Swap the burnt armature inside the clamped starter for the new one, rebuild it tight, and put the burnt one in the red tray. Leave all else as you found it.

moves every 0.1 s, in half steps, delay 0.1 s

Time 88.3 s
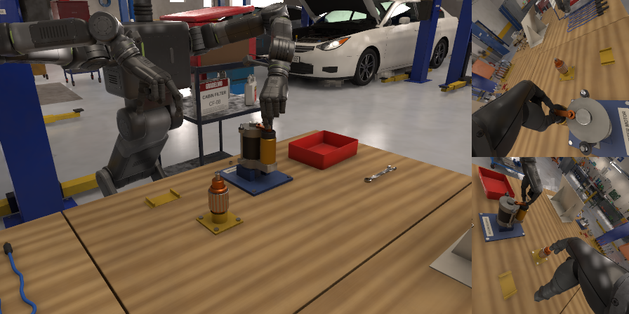C523 R447559467500600500597500476093t515493624i523601625m506601626r490540566l479539560e346517466 L520578497500600500530500596001t510465624i516442625m506455563r490457555l478458551e535509594

Lt509486496
Lt506490497i502510497
Lt497498499i501503499
L508498501500498500500t493503500i500499500
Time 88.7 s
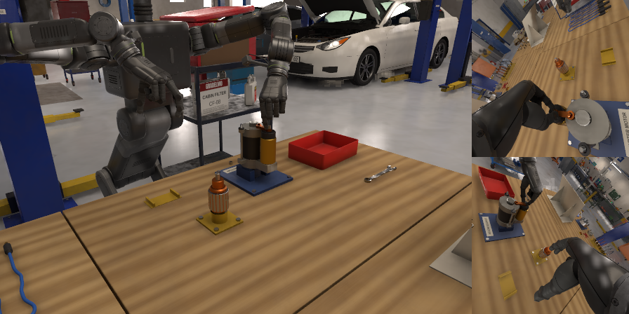C523 R447559467500600500597500476093t515493624i523601625m506601626r490540566l479539560e346517465 L519579497500600500529500596000t517463624i516442625m506455563r490457555l478458551e535508594

Lt493503500i499498500
L506494501t495503500i499498500
L504472503t498503500i499499500
L502450502t500504500i499497499m500500502r500501501l500501501e494472509
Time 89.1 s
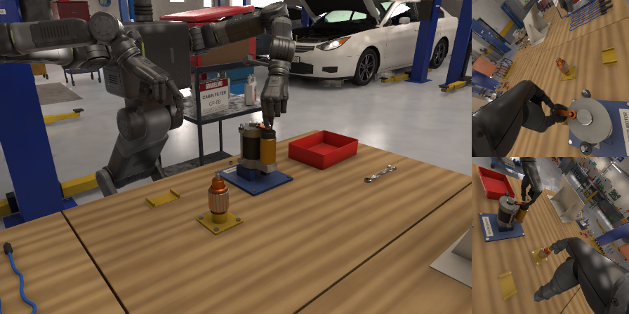C523 R448559467500600500597500476093t515493624i523601625m506601626r490540566l479539560e346517465 L520578497500600500528500596005t511467624i515438626m506455563r490457555l478458551e535508594

L497438504t503504500r500501502l501503503
L497442504i500497500m500501507r500502506l500501504
L499466504t503501500m500501504r500501504l501502504
L500486502m500502505r500501506l501501506
